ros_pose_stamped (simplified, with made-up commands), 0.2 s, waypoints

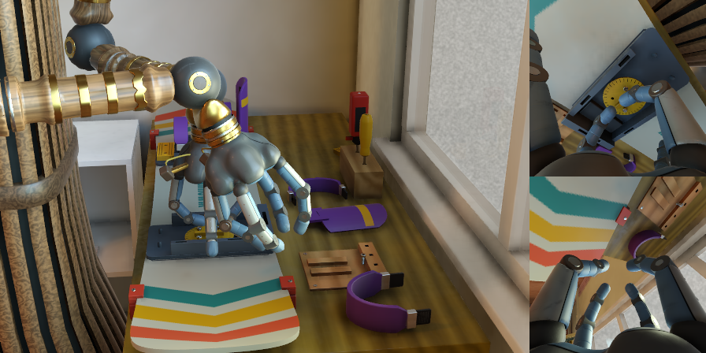R 374 -319 187, 46 -12 -88, 86 -21 47, 51, tips 0 -35 179, 35 0 179, 0 35 179, -35 0 179. L 261 -72 88, 0 0 -100, -100 -1 0, 15, tips 0 17 163, 146 0 157, 0 -17 163, -145 0 159. Base. Camera 264 -1424 743, 7 92 -38, 100 -8 -1
right_pose: {position: {x: 0.3737, y: -0.3188, z: 0.1872}, orientation: {x: 0.764, y: 0.598, z: 0.148, w: 0.193}}
right_gripper: {position: 0.0507}
right_thumb: {thumb_x: 0.0000, thumb_y: -0.0353, thumb_z: 0.1791}
right_index: {index_x: 0.0350, index_y: -0.0002, index_z: 0.1788}
right_middle: {middle_x: -0.0003, middle_y: 0.0350, middle_z: 0.1787}
right_ring: {ring_x: -0.0355, ring_y: 0.0001, ring_z: 0.1788}
left_pose: {position: {x: 0.2609, y: -0.0720, z: 0.0879}, orientation: {x: 0.711, y: -0.703, z: 0.001, w: 0.000}}
left_gripper: {position: 0.0147}
left_thumb: {thumb_x: 0.0000, thumb_y: 0.0172, thumb_z: 0.1633}
left_index: {index_x: 0.1463, index_y: -0.0001, index_z: 0.1572}
left_middle: {middle_x: 0.0002, middle_y: -0.0171, middle_z: 0.1628}
left_ring: {ring_x: -0.1446, ring_y: 0.0000, ring_z: 0.1587}
base: {forward: 0.0000, left: 0.0000, turn_left: 0.000}

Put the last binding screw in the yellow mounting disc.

right_pose: {position: {x: 0.3743, y: -0.3190, z: 0.1869}, orientation: {x: 0.765, y: 0.596, z: 0.152, w: 0.191}}
right_thumb: {thumb_x: 0.0000, thumb_y: -0.0354, thumb_z: 0.1791}
right_index: {index_x: 0.0352, index_y: -0.0002, index_z: 0.1787}
right_middle: {middle_x: -0.0003, middle_y: 0.0352, middle_z: 0.1786}
right_ring: {ring_x: -0.0356, ring_y: 0.0001, ring_z: 0.1787}
left_pose: {position: {x: 0.3507, y: -0.0742, z: 0.1136}, orientation: {x: 0.712, y: -0.702, z: 0.001, w: 0.000}}
left_gripper: {position: 0.0144}
left_index: {index_x: 0.1467, index_y: -0.0001, index_z: 0.1572}
left_middle: {middle_x: 0.0003, middle_y: -0.0172, middle_z: 0.1628}
left_ring: {ring_x: -0.1461, ring_y: 0.0000, ring_z: 0.1572}
base: {forward: -0.0002, left: -0.0005, turn_left: -0.001}
